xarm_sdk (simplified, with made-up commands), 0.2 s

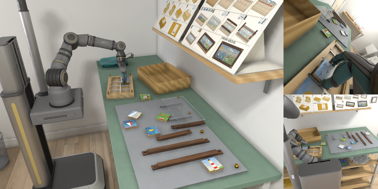R 465 112 51, 2 12 -99, -13 -98 -12, 53, tips 12 5 105, 17 70 105, 3 71 105. Base. Camera 276 -1254 631, 19 87 -45, 97 -23 -3
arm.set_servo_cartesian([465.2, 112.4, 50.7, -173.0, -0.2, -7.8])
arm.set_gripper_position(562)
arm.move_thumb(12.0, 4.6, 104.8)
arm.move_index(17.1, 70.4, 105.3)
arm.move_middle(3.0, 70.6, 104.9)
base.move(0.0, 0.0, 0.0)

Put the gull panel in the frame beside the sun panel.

arm.set_servo_cartesian([464.8, 111.7, 42.7, -173.0, -0.2, -7.8])
arm.set_gripper_position(404)
arm.move_thumb(12.1, 18.8, 104.5)
arm.move_index(17.0, 62.4, 105.0)
arm.move_middle(3.2, 64.5, 104.0)
base.move(0.0, 0.1, 0.0)
